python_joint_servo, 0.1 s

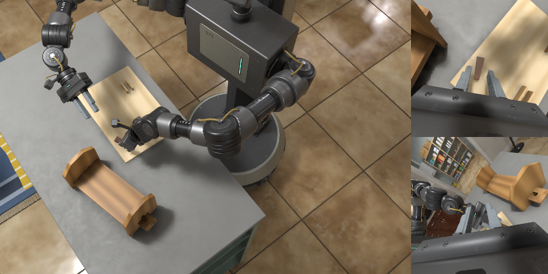R joints 103 56 -99 99 -22 35 -58, 591 -190 233, 20 91 -37, 71 -40 -58, 30. L joints 106 1 -115 90 -34 7 -71, 544 -117 52, 13 -51 -85, -97 -24 0, 36. Torso joints 599. Base. Camera 918 568 1544, -34 -28 -90, -65 76 1
right.servo_j([1.796, 0.982, -1.724, 1.731, -0.389, 0.613, -1.005])
right.gripper.move(0.030)
left.servo_j([1.852, 0.021, -2.004, 1.575, -0.597, 0.121, -1.237])
left.gripper.move(0.036)
torso.move(0.599)
base.move(0.000, 0.000, 0.000)

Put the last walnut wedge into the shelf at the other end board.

left.servo_j([1.845, 0.024, -2.004, 1.576, -0.597, 0.115, -1.243])
